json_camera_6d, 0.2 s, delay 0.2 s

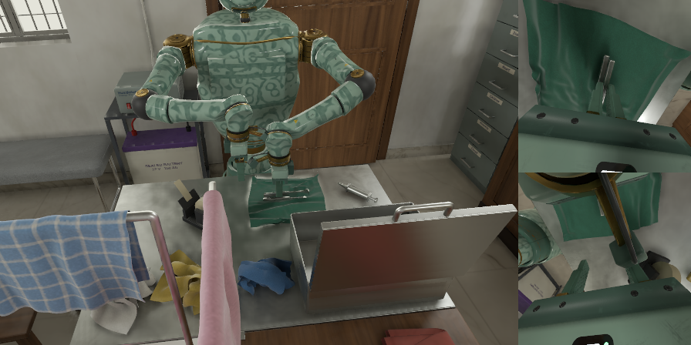R -56 -6 1124, 3 81 59, 3 59 -81, 60. L 65 63 1163, 3 81 59, -3 -59 81, 8. Base. Camera 769, -3 -81 -59
{"right": {"position": [-0.056, -0.006, 1.124], "rotation": [0.999, -0.044, 0.003, 0.028, 0.586, -0.810], "gripper": 0.060}, "left": {"position": [0.065, 0.063, 1.163], "rotation": [-0.999, 0.044, -0.004, -0.029, -0.585, 0.810], "gripper": 0.008}, "base": [0.000, 0.000, 0.000]}

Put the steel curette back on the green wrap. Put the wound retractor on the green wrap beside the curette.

{"right": {"position": [-0.056, -0.006, 1.124], "rotation": [0.999, -0.044, 0.003, 0.028, 0.586, -0.810], "gripper": 0.060}, "left": {"position": [0.065, 0.068, 1.167], "rotation": [-0.999, 0.046, -0.003, -0.029, -0.585, 0.810], "gripper": 0.000}, "base": [0.000, 0.000, 0.000]}
